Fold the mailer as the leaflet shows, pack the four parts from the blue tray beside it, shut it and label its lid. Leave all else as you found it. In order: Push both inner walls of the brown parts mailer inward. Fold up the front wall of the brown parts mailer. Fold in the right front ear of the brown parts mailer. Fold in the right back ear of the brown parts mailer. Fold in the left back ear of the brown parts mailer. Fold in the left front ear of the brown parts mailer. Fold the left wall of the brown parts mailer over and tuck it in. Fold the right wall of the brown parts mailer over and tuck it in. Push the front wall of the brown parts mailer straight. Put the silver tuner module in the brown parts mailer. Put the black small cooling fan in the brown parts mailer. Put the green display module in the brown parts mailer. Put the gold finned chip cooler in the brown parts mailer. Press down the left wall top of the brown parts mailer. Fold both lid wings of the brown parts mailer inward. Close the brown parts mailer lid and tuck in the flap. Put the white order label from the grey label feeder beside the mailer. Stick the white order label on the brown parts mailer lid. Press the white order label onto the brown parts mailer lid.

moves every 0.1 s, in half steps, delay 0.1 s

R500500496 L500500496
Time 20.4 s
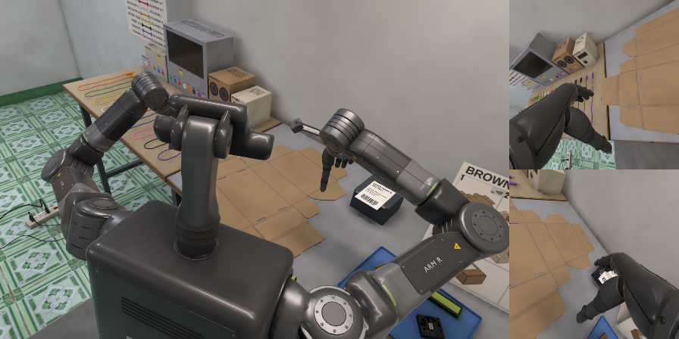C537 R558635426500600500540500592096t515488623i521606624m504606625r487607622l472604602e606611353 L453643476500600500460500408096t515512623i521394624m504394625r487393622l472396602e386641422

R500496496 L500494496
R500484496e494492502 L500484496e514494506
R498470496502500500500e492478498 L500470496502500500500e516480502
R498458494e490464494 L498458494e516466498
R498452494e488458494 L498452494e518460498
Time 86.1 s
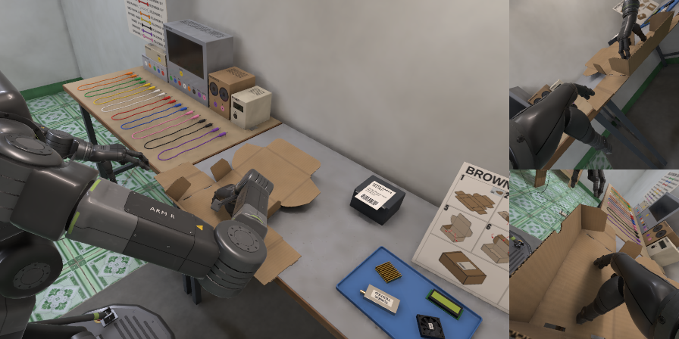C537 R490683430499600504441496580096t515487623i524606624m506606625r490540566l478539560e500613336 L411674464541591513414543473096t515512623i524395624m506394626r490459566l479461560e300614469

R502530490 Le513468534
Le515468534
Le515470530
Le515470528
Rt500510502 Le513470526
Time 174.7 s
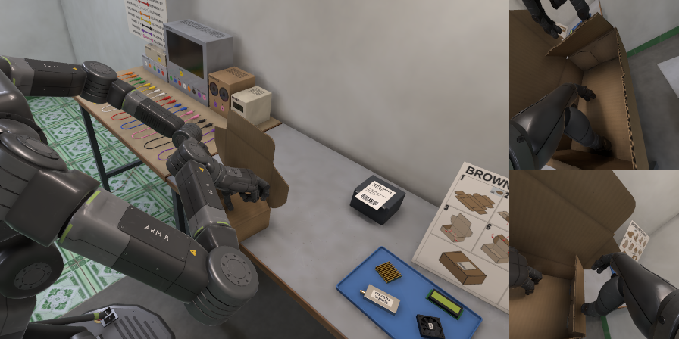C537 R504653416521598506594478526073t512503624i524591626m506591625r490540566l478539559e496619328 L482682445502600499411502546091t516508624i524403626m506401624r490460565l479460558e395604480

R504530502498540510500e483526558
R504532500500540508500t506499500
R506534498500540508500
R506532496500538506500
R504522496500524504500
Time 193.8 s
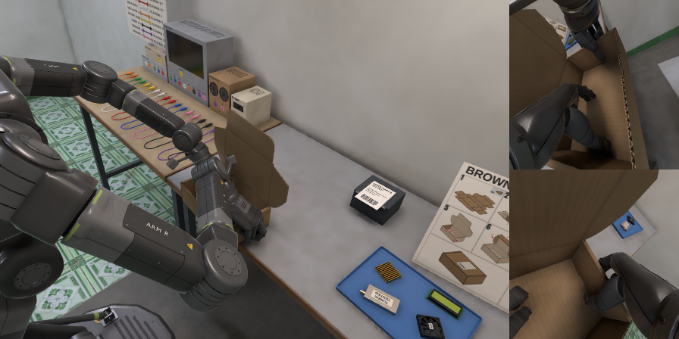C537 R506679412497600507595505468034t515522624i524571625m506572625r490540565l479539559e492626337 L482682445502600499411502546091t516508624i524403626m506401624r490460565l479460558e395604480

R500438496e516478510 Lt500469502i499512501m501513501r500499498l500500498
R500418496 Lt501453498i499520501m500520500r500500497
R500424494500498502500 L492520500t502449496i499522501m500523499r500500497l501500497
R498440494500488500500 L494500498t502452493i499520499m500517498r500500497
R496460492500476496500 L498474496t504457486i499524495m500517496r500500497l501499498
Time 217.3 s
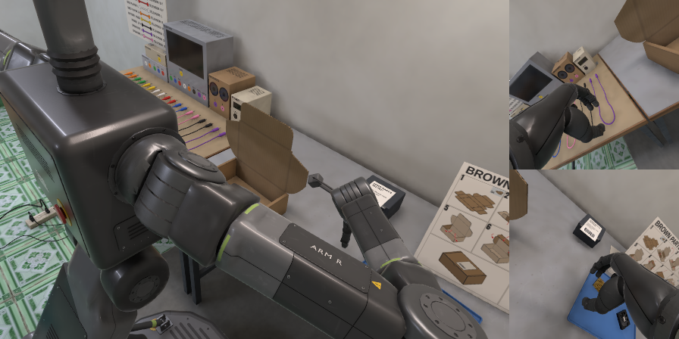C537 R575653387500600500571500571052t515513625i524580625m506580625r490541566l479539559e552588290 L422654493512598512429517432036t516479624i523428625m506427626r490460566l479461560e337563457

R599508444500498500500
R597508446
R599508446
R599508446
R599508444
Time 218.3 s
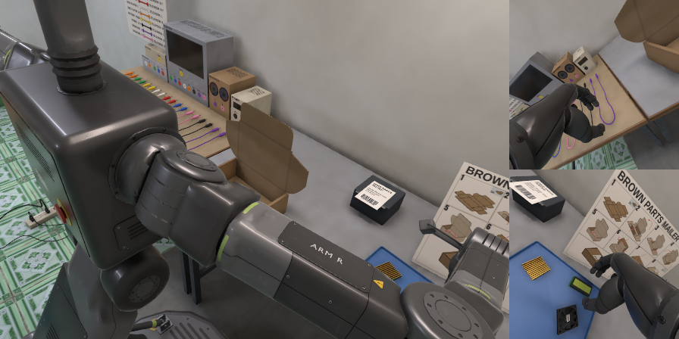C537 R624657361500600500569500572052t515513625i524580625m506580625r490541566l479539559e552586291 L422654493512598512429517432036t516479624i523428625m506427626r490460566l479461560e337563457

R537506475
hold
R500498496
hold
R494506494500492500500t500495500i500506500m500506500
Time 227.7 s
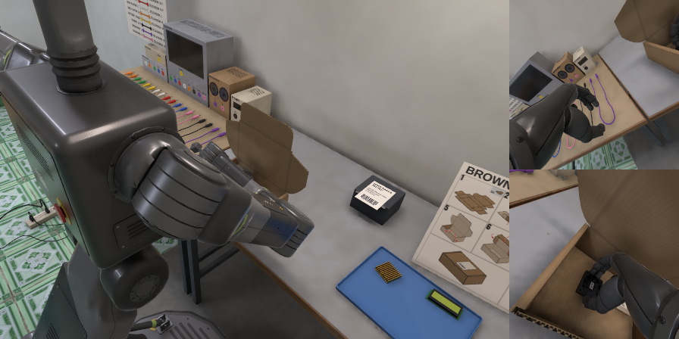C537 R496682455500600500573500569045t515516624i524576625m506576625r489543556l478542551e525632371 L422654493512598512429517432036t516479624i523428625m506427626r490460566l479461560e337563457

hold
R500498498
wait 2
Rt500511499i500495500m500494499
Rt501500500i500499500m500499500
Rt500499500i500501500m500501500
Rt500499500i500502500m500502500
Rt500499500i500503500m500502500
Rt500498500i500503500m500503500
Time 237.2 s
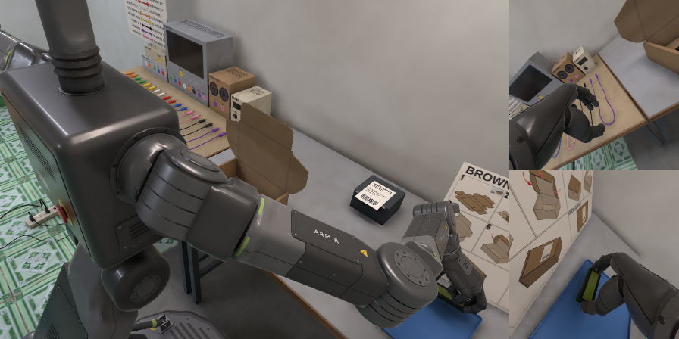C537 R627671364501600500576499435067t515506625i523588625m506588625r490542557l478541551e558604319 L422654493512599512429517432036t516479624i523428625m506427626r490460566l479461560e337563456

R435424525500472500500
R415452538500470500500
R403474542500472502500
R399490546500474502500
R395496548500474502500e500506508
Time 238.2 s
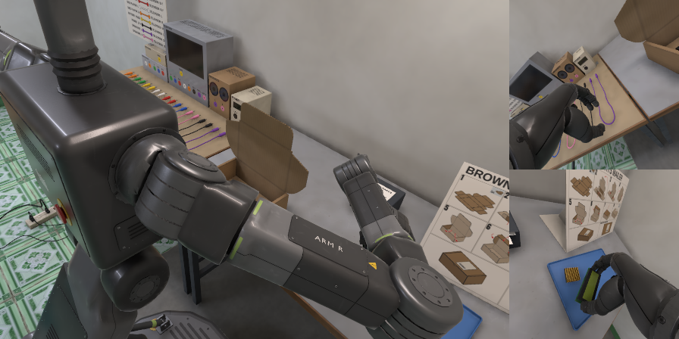C537 R583652384501600500597500477067t515506625i523588625m506588625r490543557l478541551e557598309 L422654493512599512429517432036t516479624i523428625m506427626r490460566l479461560e337563457

R399498548500474500500e505526556
R397496548500474500500e503528564
R397496548500474502500e501532572
R397496548500474502500e498532580
R399498550500474500500e494532588
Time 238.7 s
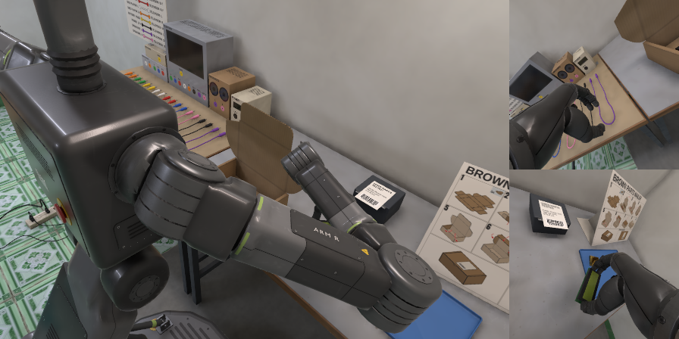C537 R556651397500600500600500500067t515506625i523588625m506588625r490543557l478541551e558604320 L422654493512598512429517432036t516479624i523428625m506427626r490460566l479461560e337563457

R401496552500474500500e490530594
R403498558500474502500e486524602
R407500566500474502500e488502612
R416500574500474500500e493472622
R422502580502474500500e489454626
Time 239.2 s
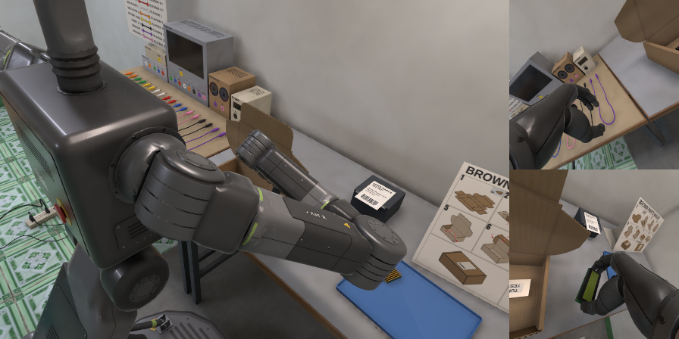C537 R531651412500600500597500523067t515506625i523588625m506588625r490543557l478541551e555610343 L422654493512598512429517432036t516479624i523428625m506427626r490460566l479461560e337563457

R426504584502474500500e481448622
R428504584500474502500e468464611
R430504583500474502500e456486599
R428506584500476502500e448500591
R428504586502476500500e442500587
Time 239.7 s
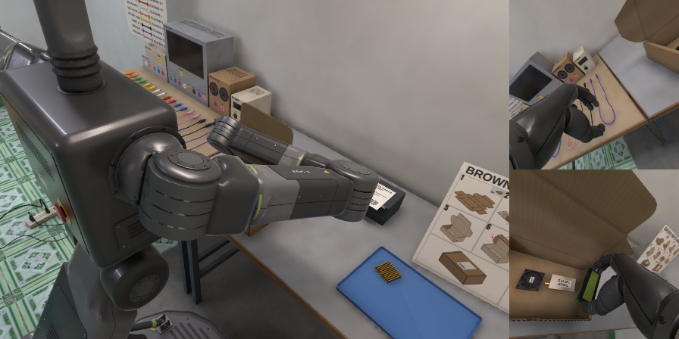C537 R511652434500600500589500545067t515506625i523588625m506588625r490543557l478541551e550601370 L422654493512599512429517432036t516479624i523428625m506427626r490460566l479461560e337563457

R428504586502474500500e438498581
R428504586502474500500e436498575
R432516579502476500500e431508565
R441540569502478500500e429542543
R457570549502484502500e432578515
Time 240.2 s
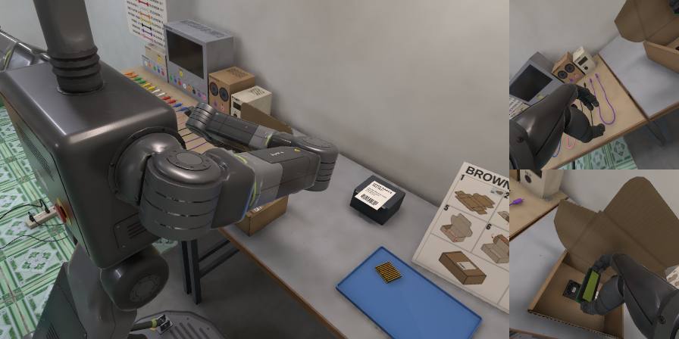C537 R491655458501600500576500565067t515506625i523588625m506588625r490543557l478541551e532603390 L422654493512599512429517432036t516479624i523428625m506427626r490460566l479461560e337563457

R479596524e438604487
R496600504502498500500e450592477
R502586496e462564481
R502564496e470542487
R502546496
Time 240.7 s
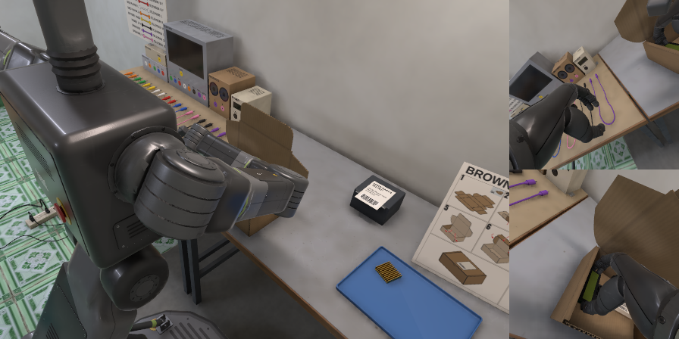C537 R486675463500600500573500569067t515506625i523588625m506588625r490543557l478541551e523620386 L422654493512598512429517432036t516479624i523428625m506427626r490460566l479461560e337563457

R502528496
hold
hold
hold
hold
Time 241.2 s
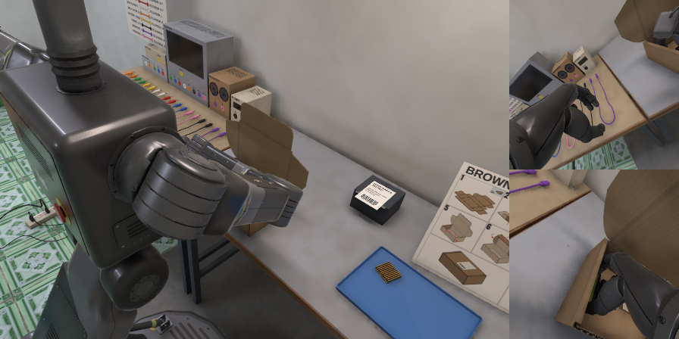C537 R486681463500600500573499569068t515506625i524588625m506588625r490543557l478541551e521624384 L422654493512598512429517432036t516479624i523428625m506427626r490460566l479461560e337563457

hold
Rt501511500i500495500m500494500
R500502496t500501500i500500501m500499500
Rt500499500i500501500m500501500
Rt500499500i500502500m500502500
Rt500498500i500502500m500502500
Rt500498500i500503500m500503500
R500500496t500495500i500505500m500505500r500499502l500499501
Rt500495500i500505499m500505500r500497504l501497503
Ri500502500r500498506l501498505
Rt500499500r500500504
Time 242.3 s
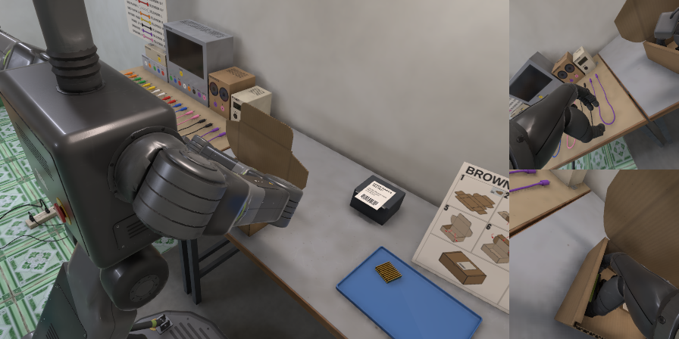C537 R486682463500600500573500569080t515499624i524595626m506594625r490541558l478540553e521624384 L422654493512598512429517432036t516479624i523428625m506427626r490460566l479461560e337563457

Rt500501500i500499500r500499503l500500502
Rr500500502l500500502
R500474496r500500502
R500432496r500500502
R502400492m500499500r500500502l500500502
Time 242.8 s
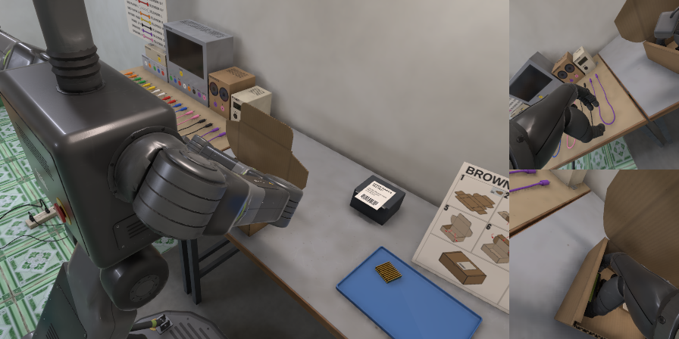C537 R486680463500600500573500569081t515499624i524594625m507595625r490540564l478539558e521624384 L422654493512598512429517432036t516479624i523428625m506427626r490460566l479461560e337563457

R506392486500498500500e522456520
R519404470500494500500
R539424449498488500500
R556450427498484500500
R568472417500482500500e576482426
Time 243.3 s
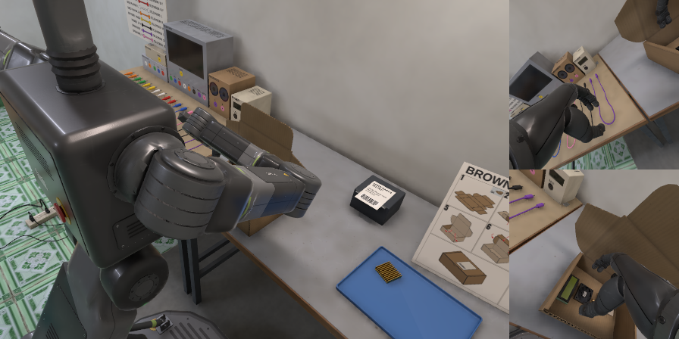C537 R490657458500600501570499572080t515499624i524594625m506595625r490540566l478539559e531615383 L422654493512598512429517432036t516479624i523428625m506427626r490460566l479461560e337563457

R572488412500480500500e576482412
R570492413500480500500e568480405
R568494413498480500500e560480399
R570492413498482500500e554472393
R570494413500482500500e546468385
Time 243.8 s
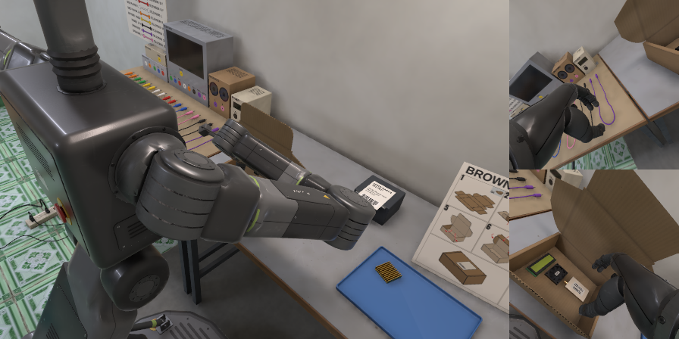C537 R510652434500600500555499584080t515499624i524594625m506595625r490540566l478539559e554609352 L422654493512598512429517432036t516479624i523428625m506427626r490460566l479461560e337563457

R570494413500480500500e536462379
R572496414500480500500e525458375
R574496418500480502500e513452378
R582498424500476502500
R589502432500474500500
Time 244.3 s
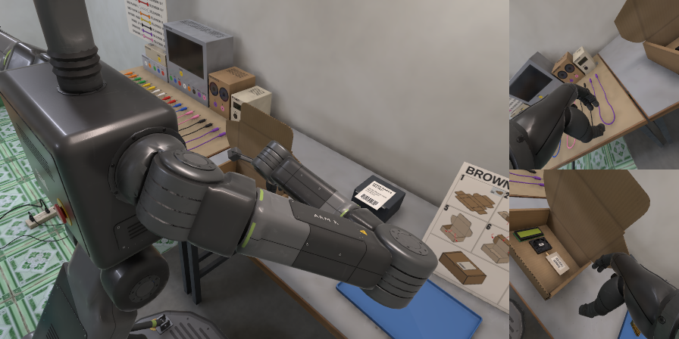C537 R527651415500600501541499591080t515499624i524594625m506595625r490540566l478539559e560600323 L422654493512598512429517432036t516479624i523428625m506427626r490460566l479461560e337563457

R595506442498472500500
R597510452498468500500
R603510460500466500500
R605510460502466500500
R605510460502468500500
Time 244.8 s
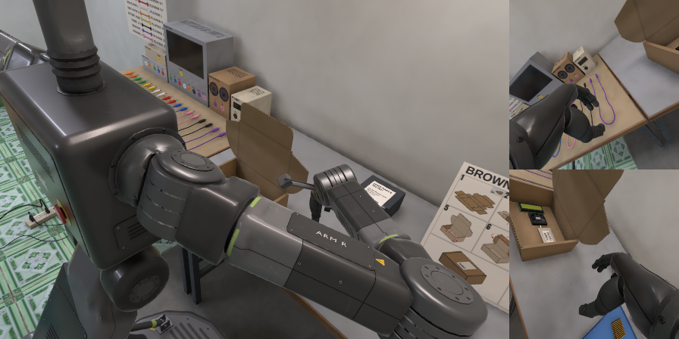C537 R551653402500600499516501599080t515499624i524594625m506595625r490540566l478539559e557588300 L422654493512598512429517432036t516479624i523428625m506427626r490460566l479461560e337563457

R603510460500468500500
R603512462500466500500
R601510462500466500500
R601512462500466500500
R603510462500466500500e519516554
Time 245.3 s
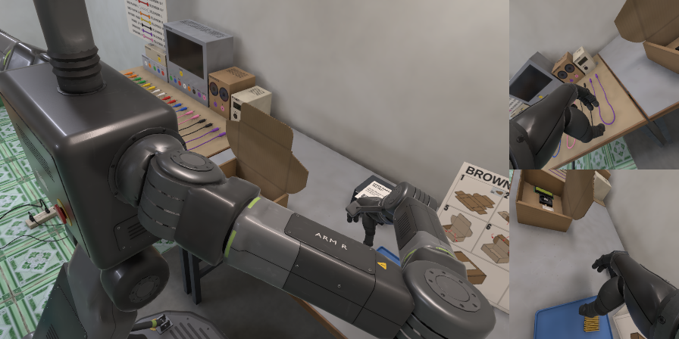C537 R581655392500600500485500599080t515499624i524594625m506595625r490540566l478539559e557588300 L422654493512598512429517432036t516479624i523428625m506427626r490460566l479461560e337563457

R603512462500466498500
R601510462500468498500
R579510468500474500500
R544504481500486500500
hold
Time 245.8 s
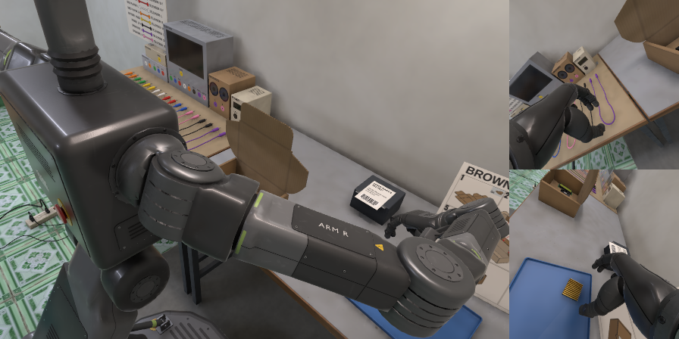C537 R603658385499600500461499592080t515499624i524594625m506595625r490540566l478539559e560592313 L422654493512599512429517432036t516479624i523428625m506427626r490460566l479461560e337563457

hold
R498500496500500498500
hold
hold
hold
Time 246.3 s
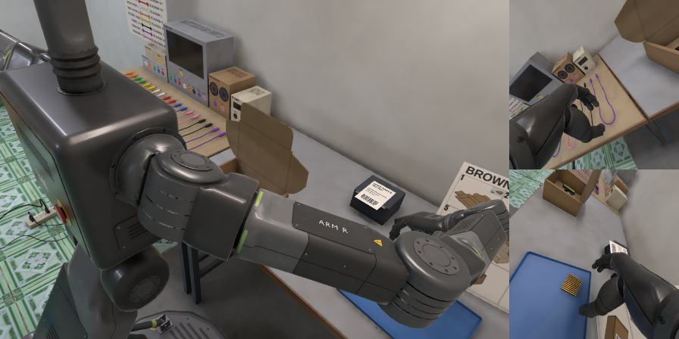C537 R605658384500600500459500591080t515499624i524594625m506595625r490540566l478539559e560592315 L422654493512598512429517432036t516479624i523428625m506427626r490460566l479461560e337563456

hold
R500498496
hold
R502498496
hold
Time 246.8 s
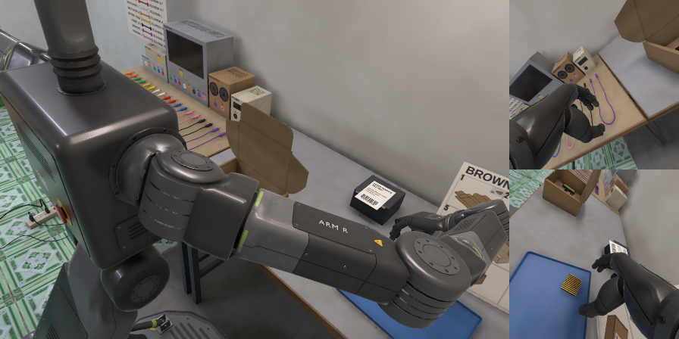C537 R605658384500600500459500591080t515499624i524594625m506595625r490540566l478539559e560592315 L422654493512598512429517432036t516479624i523428625m506427626r490460566l479461560e337563457

hold
R486538502t500502500i500497500m500498500
R474574507t500505500i500494500m500495500
R470588505500498500500m500495500
R482572502t500504500i500495500m500495500e496526522
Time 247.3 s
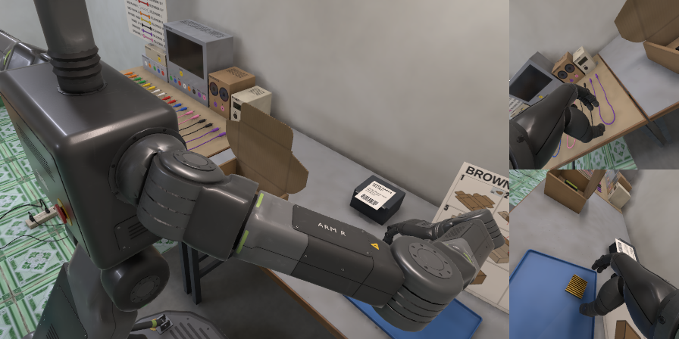C537 R602667385500600500459500591074t515502624i524590625m506591625r490540566l478539559e560595315 L422654493512598512429517432036t516479624i523428625m506427626r490460566l479461560e337563457

R490556500t500501500i500499500m500499500
R496544498t500509500i500495500m500496500r500500499l501500499
R498536498t500502500i500499500m500498500r500500501l501500500
R500530498t500506500i500496500m500496500r500500499
R500518496t500498500i500501500m500499500r500500501
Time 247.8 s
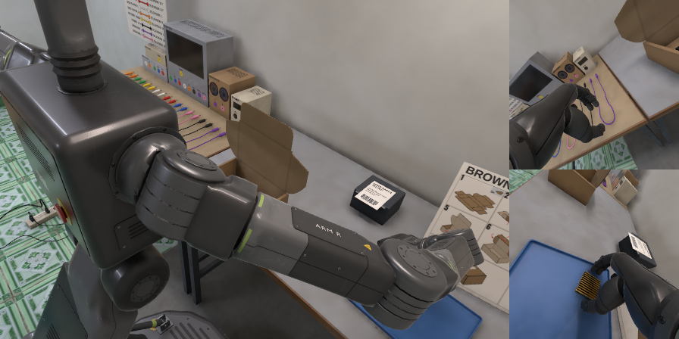C537 R600680385500600500458500591062t515509625i524585625m506587625r490540566l479539559e558601319 L422654493512598512429517432036t516479624i523428625m506427626r490460566l479461560e337563457

hold
Rm500501500
hold
R500500498t500502500i500497500m500497500
Rt500508500i500491500m500491500
Rt500511500i500488500m500488500
Rt500511500i500488500m500488500
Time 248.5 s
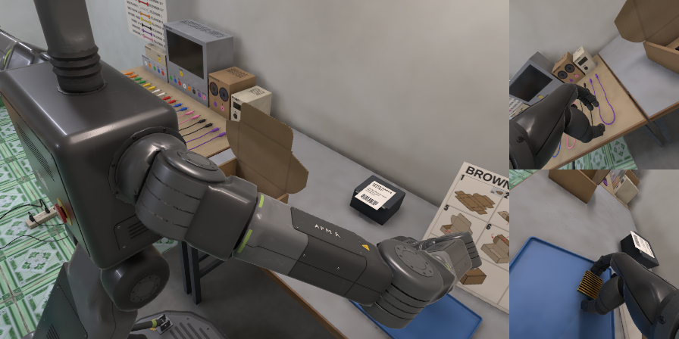C537 R600681385500600500458500591058t515510625i524582625m506583625r490540566l479539559e558603320 L422654493512598512429517432036t516479624i523428625m506427626r490460566l479461560e337563457

Rt500510500i500489500m500489500
Rt500502500i500499500m500499500r500500499
Rt501512498i499497499m500497498r500500497l500501498
R500502496t502520496i499494498m499494497l500500497
Rt502521496i499492498m499492497r500500497
